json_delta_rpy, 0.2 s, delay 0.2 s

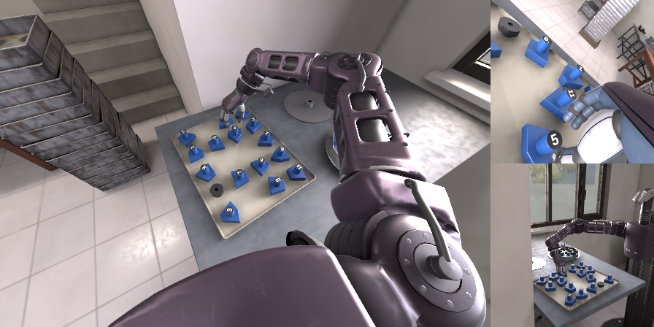R 553 -141 86, 0 0 -100, -11 99 0, 30, tips 12 18 105, 20 61 105, 6 60 105, -8 34 55, -18 33 50. Base. Head -20 57. Camera 117 -25 509, 51 -18 -84, -34 -94 0

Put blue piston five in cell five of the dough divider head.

{"arm": {"position": {"x": -0.7, "y": 0.1, "z": 0.2}, "grip": 0.36}}
